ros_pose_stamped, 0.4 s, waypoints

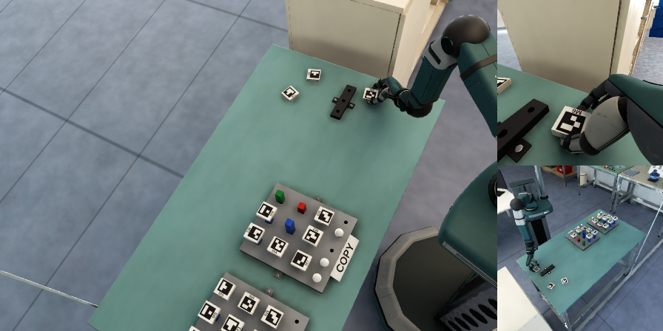R 604 -167 13, 60 31 -74, 46 -89 0, 27, tips 16 17 124, 15 73 125, 7 45 63. Base. Camera 101 644 1322, 42 -22 -88, -68 -72 -15
pose: {position: {x: 0.6037, y: -0.1673, z: 0.0133}, orientation: {x: -0.906, y: -0.221, z: -0.349, w: 0.087}}
gripper: {position: 0.0269}
thumb: {thumb_x: 0.0160, thumb_y: 0.0167, thumb_z: 0.1242}
index: {index_x: 0.0153, index_y: 0.0727, index_z: 0.1249}
middle: {middle_x: 0.0066, middle_y: 0.0445, middle_z: 0.0627}
base: {forward: 0.0000, left: 0.0000, turn_left: 0.000}

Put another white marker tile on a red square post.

pose: {position: {x: 0.6037, y: -0.1673, z: 0.0132}, orientation: {x: -0.906, y: -0.221, z: -0.349, w: 0.087}}
gripper: {position: 0.0117}
thumb: {thumb_x: 0.0156, thumb_y: 0.0267, thumb_z: 0.1225}
index: {index_x: 0.0159, index_y: 0.0633, index_z: 0.1232}
middle: {middle_x: 0.0066, middle_y: 0.0446, middle_z: 0.0627}
